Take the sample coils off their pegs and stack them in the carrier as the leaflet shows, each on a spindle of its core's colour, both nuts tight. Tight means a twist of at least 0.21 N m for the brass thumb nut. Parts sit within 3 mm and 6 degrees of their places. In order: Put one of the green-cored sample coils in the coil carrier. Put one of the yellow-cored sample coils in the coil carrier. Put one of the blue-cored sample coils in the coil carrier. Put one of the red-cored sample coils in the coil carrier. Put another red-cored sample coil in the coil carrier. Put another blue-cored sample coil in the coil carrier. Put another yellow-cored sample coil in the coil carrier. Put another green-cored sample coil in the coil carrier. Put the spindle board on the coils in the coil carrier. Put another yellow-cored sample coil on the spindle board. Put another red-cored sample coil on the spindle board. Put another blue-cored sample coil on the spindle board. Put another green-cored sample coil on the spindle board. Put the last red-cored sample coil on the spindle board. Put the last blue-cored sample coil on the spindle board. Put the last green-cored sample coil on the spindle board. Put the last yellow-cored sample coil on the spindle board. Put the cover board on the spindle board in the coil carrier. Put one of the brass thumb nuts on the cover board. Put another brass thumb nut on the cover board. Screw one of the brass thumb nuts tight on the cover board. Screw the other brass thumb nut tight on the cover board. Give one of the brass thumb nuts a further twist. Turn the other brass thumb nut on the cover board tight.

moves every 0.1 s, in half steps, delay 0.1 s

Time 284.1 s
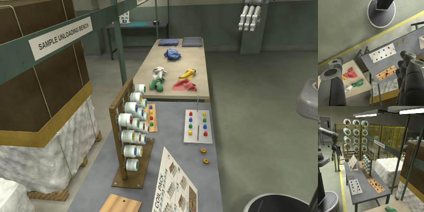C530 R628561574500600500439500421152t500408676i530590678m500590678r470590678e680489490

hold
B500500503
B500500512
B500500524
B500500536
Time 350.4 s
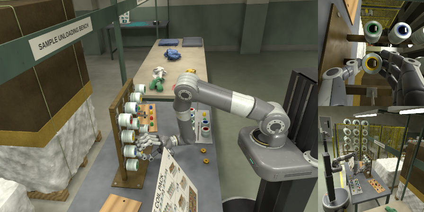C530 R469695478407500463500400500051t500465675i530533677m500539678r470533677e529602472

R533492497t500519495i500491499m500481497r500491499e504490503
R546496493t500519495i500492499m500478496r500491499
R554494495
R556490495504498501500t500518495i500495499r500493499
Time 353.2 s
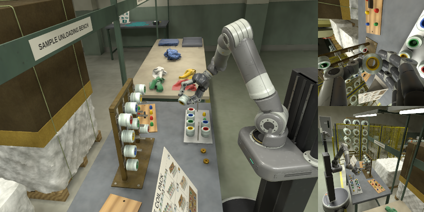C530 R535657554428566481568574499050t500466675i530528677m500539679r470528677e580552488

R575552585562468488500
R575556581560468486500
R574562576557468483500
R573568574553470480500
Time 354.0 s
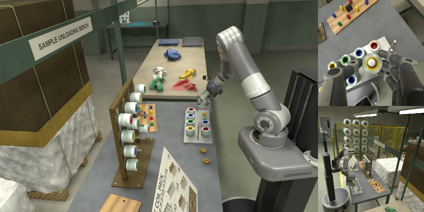C530 R570687590450585516555516582050t500466675i530528677m500539679r470528677e579563507

R522564521526486483500
R507544506514492491500
R500522500
R500506498502502498500
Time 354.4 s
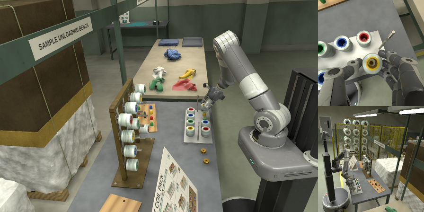C530 R574698595456587525546498589050t500466675i530528677m500539679r470528677e578569513

R500500498
hold
R500502500i500498499
R498512500
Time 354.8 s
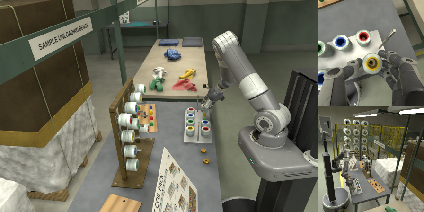C530 R574699595457587526547496588050t500466675i530528677m500539679r470528677e577569513

R498522500
R498528500
R500528500
R500526498
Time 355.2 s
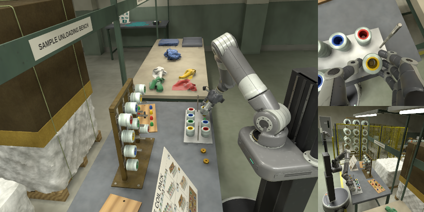C530 R574704595457587526547497588050t500466675i530528677m500539679r470528677e576572515

R500520498
R500512500
hold
hold
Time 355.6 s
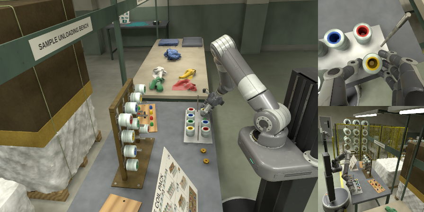C530 R574708595457587526547497588050t500466675i530528677m500539679r470528676e576574518

R500502500t500510498m500488498
Rt500503500i500499500m500496500r500499500
Rt500499500i500501500m500501500r500501500
R500496500t500498500i500502500m500502500r500502500
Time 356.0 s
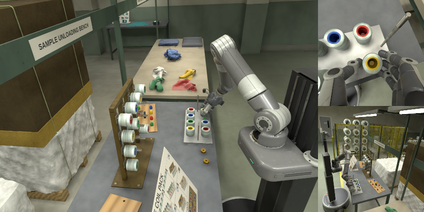C530 R574708595457587526547497588051t500465676i530528677m500540679r470529676e576575518

R500482500t500497500i500504500m500503500r500504500
R500462500t500496500i500504500m500504500r500505500
R495436493t500490500i500512501m500507499r500512501
R488416481i500512501m500503499r500511501e506448442
